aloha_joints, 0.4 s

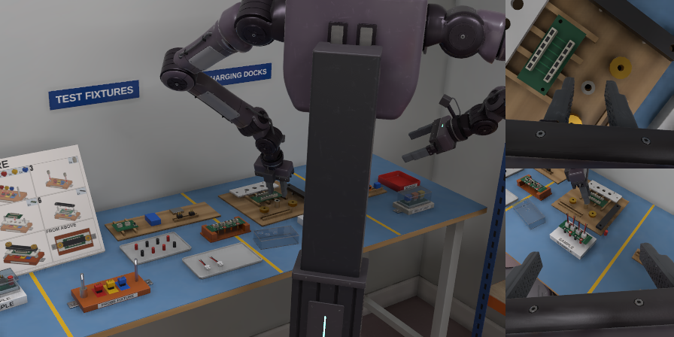R joints 1 82 -43 121 -20 21 -158, 348 -155 280, 21 83 -52, 97 -11 22, 110. L joints 33 53 -83 92 -20 -33 -93, 430 227 61, 37 -8 -93, -22 -98 0, 34. Torso joints 930. Base. Camera -1461 -111 922, 90 20 -38, 23 -97 2
[0.573, 0.930, -1.446, 1.612, -0.354, -0.584, -1.623, 0.31, 0.015, 1.439, -0.757, 2.106, -0.345, 0.365, -2.758, 1.00, 0.930, 0.000, 0.000, 0.000]

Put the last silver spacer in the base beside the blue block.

[0.571, 0.929, -1.448, 1.608, -0.349, -0.582, -1.625, 0.31, 0.016, 1.438, -0.757, 2.105, -0.347, 0.365, -2.758, 1.00, 0.930, 0.000, 0.000, 0.000]
